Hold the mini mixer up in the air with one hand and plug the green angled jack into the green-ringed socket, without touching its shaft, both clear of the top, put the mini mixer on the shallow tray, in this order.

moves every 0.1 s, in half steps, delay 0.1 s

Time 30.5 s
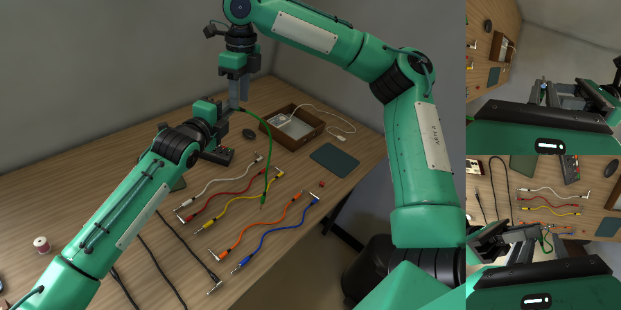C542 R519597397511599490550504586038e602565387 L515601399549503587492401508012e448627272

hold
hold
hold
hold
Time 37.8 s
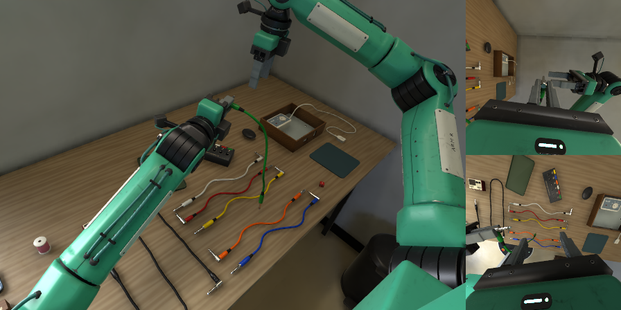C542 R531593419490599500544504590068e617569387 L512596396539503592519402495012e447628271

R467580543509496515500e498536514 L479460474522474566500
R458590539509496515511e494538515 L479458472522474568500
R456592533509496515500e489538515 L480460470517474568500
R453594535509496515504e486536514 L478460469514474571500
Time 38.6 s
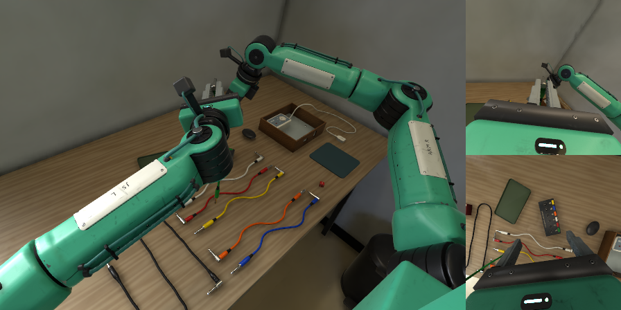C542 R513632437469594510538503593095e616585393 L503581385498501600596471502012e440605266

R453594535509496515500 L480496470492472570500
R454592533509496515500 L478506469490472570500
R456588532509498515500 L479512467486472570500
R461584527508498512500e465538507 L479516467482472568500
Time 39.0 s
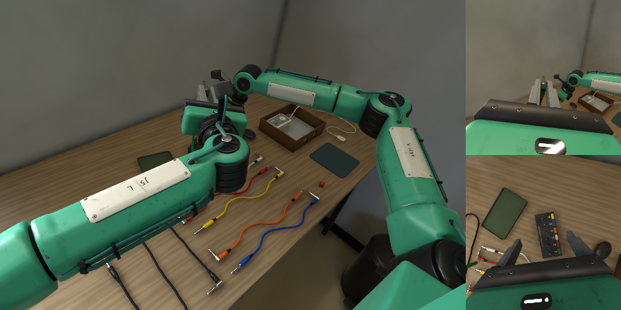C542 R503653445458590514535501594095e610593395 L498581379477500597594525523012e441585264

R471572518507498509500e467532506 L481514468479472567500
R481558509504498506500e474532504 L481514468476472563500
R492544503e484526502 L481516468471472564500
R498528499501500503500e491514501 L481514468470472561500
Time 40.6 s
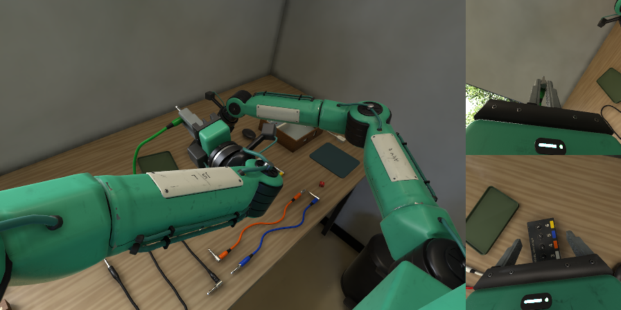C542 R498671450453586517533500594095e603602396 L490589366439499580520597516012e460552263

hold
hold
hold
hold
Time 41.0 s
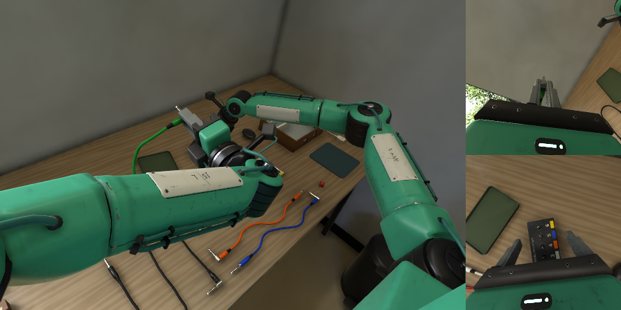C542 R498671450453586517533500594095e603602396 L490589366439499580520597516012e460552263

hold
hold
hold
hold
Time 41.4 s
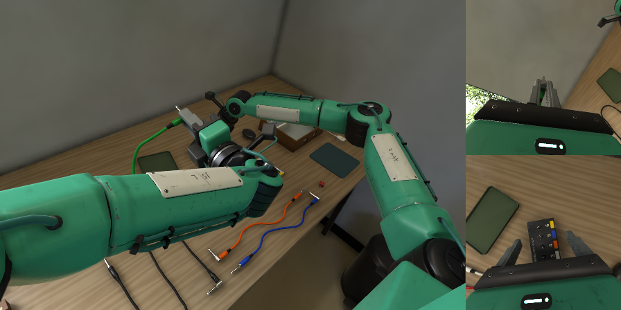C542 R498671450453586517533500594095e603602396 L490589366439499580520597516012e460552263

hold
hold
hold
hold
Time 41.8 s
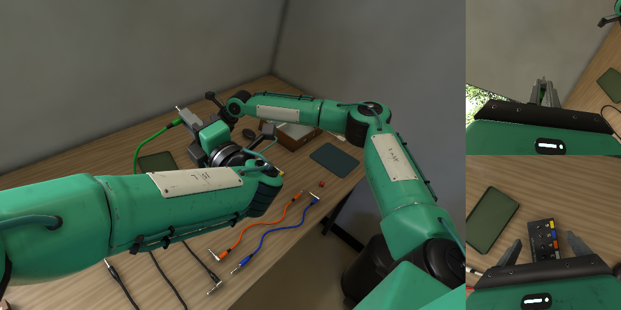C542 R498671450453586517533500594095e603602396 L490589366439499580520597516012e460552263

hold
hold
hold
hold
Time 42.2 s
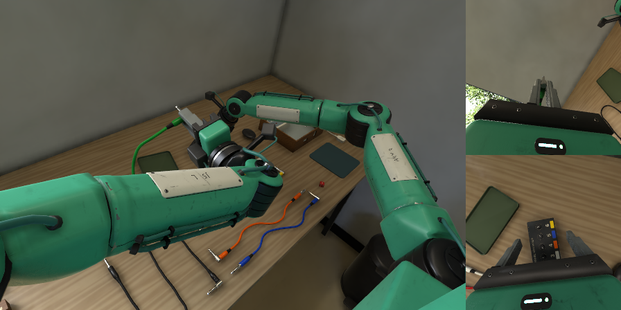C542 R498671450453586517533500594095e603602396 L490589366439499580520597516012e460552263

hold
R502508496
R502522494
R500534494
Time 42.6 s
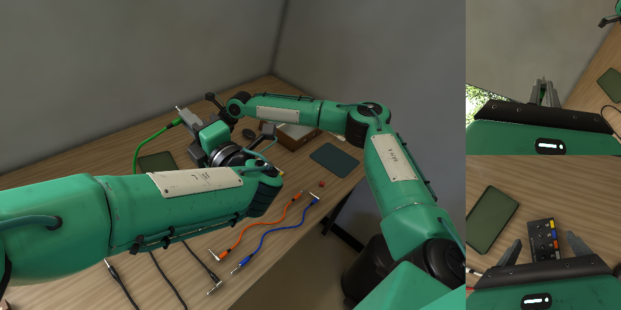C542 R498673449453586517533500594095e603603396 L490589366439499580520597516012e460552263

R500538496500498500500
R502536496 L499498497
R502530496
R500518496
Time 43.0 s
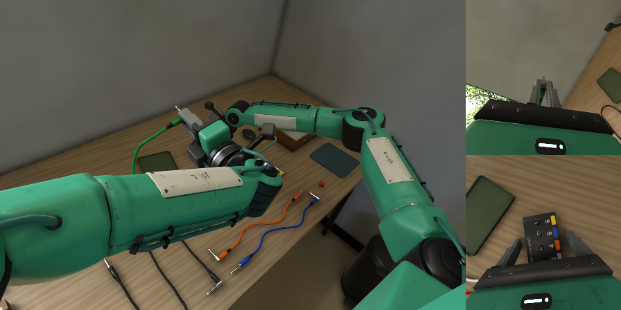C542 R498681449452587516532500595095e602607397 L489589366439499580520597516012e460553263

R500508496
R501500498
hold
R501498498502500501460
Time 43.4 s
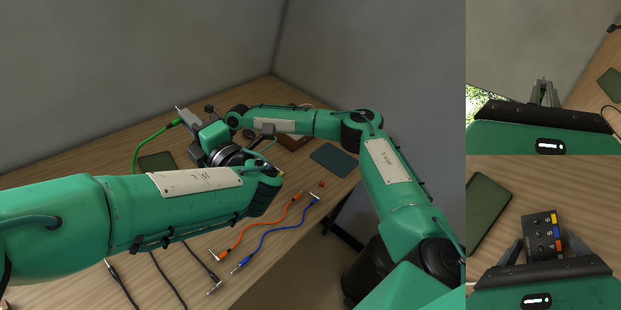C542 R498684449452586516532500595095e602608397 L489589366439499580520597516012e460553263

R501496498502500501460
R502496496500500500460
R501496498500500500460
R499496497500500500490
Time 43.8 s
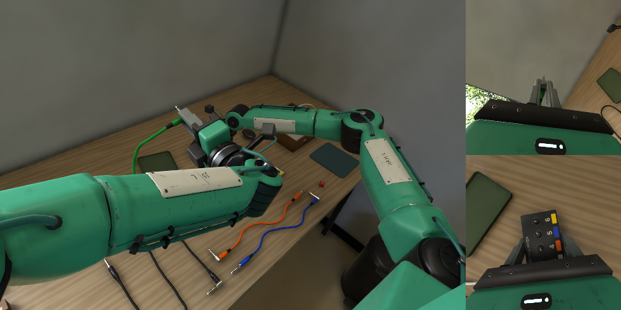C542 R498684449452586516532500595072e602608397 L489589366439499580520597516012e460553263

R499496497500500500490
R500496496500500500490
hold
hold
hold
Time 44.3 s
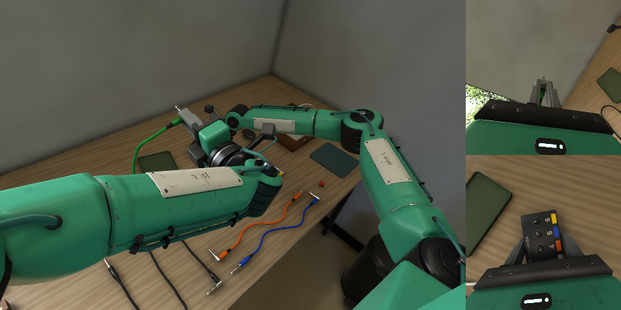C542 R498684449452586516532500595072e602608397 L489589366439499580520597516012e460553263

hold
hold
hold
R502494496
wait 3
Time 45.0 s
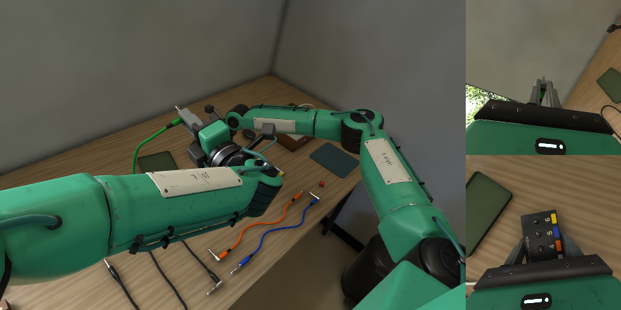C542 R498684449452586516532500595072e602608397 L489589366439499580520597516012e460553263

hold
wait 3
R499480497
R500460496e498482499
R499434491498506499500e500468500 Le498508506
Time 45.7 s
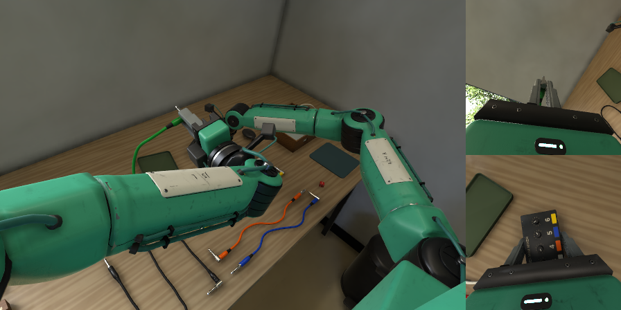C542 R498682449452586516532500595072e602608397 L489589366439499580520597516012e460553263

R499416487495514496500e498462499
R496410474488530493500e490454498
R492412462482544490500e480444496
R490418457482554490500
